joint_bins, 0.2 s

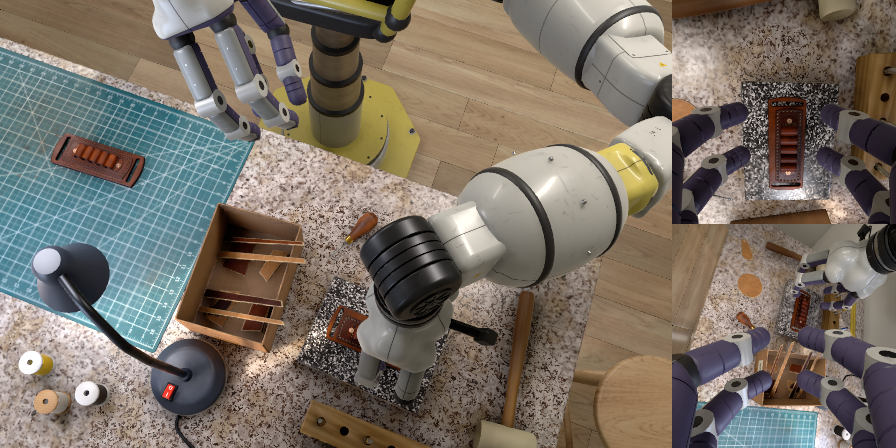R joints 111 18 -56 101 98 -90 76, 564 83 352, 32 55 -77, 88 12 46, 31, tips 29 -28 234, 29 29 235, -29 29 235, -29 -28 234. L joints 117 36 -95 83 102 -106 -140, 766 358 117, 5 13 -99, 99 -11 3, 84, tips 29 55 234, 29 -55 234, -29 -55 234, -29 55 234. Torso joints 434. Camera 933 288 1072, -31 -9 -95, -30 95 0

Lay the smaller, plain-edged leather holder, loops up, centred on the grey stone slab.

127 128 128 128 128 128 127 39 128 128 128 128 128 128 128 128 128 128 128 128 140 138 132 151 121 133 141 107 128 128 128 128 128 128 128 128 128 128 128 128 128
